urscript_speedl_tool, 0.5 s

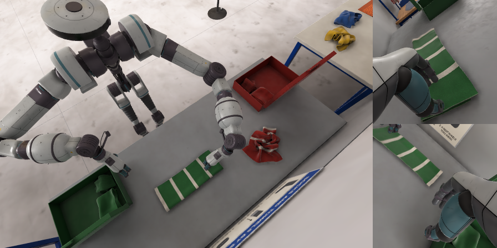R -438 998 216, -8 99 7, 73 11 -67, 56, tips 21 20 154, 30 96 155, 6 96 154. L 83 1119 259, -2 100 -1, 81 2 58, 45, tips 21 -25 153, 30 -91 154, 6 -90 154. Base. Camera 1988, -6 90 42, 100 7 0

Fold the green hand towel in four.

speedl(in_tool([0.000, 0.000, 0.000, 0.00, 0.00, 0.00]), a=5) # right
rq_move(135) # right
set_thumb([0.000, 0.000, 0.000]) # right
set_index([0.000, 0.000, 0.000]) # right
set_middle([0.000, 0.000, 0.000]) # right
speedl(in_tool([-0.002, -0.002, 0.027, 0.00, 0.00, 0.00]), a=5) # left
rq_move(159) # left
set_thumb([0.000, 0.000, 0.000]) # left
set_index([0.000, 0.000, 0.000]) # left
set_middle([0.000, 0.000, 0.000]) # left
set_base([0.000, 0.000, 0.000])
